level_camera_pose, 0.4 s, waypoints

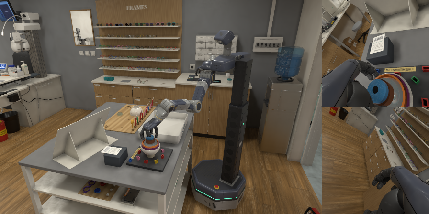R 398 557 2221, -10 99 11, -69 -15 71, 54, tips 15 12 125, 24 81 125, 6 81 126, -10 41 66, -21 39 60. L -80 687 1188, 0 100 2, 97 -1 26, 66, tips 15 -6 125, 24 -87 126, 6 -87 126, -10 -41 58, -22 -41 53. Base. Camera 1688, -1 38 93, 100 2 0
R600639805490599511431485571054t500500500i500500500m500500500r500500500l500500500 L480672547500600502597499526066t500500500i500500500m500500500r500500500l500500500 B500500500

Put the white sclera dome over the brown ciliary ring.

Rm500501500 L480672547500600502597499526084t500509500i499491500m500492500r500501506l501501506
